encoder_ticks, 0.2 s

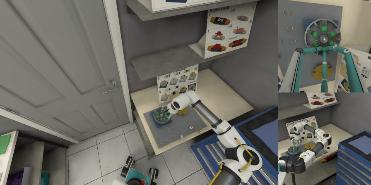R joints 109 34 -93 90 -85 81 -138, 619 -39 82, 16 14 -98, 95 24 19, 12, tips 0 -14 199, 11 6 199, -9 5 198. Torso joints 227. Base. Camera 185 22 919, 53 23 -82, 39 -92 0
3289,2435,993,3073,1082,2969,475,12,0,-14,199,11,6,199,-9,5,198,227,0,0,2048

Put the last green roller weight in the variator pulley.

3286,2439,992,3077,1080,2966,475,0,0,-3,195,-2,-6,193,0,-1,194,228,0,0,2048
